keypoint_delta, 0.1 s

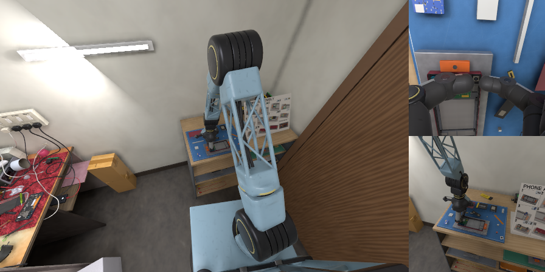R 31 815 629, -2 100 8, -28 -8 96, 6, tips 0 -16 158, 30 113 167, 0 13 160, -30 114 165. Camera 851, 0 75 66, 100 0 0

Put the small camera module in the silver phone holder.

R500500500502501493498500507t500496500i500503497m500504500r500502498
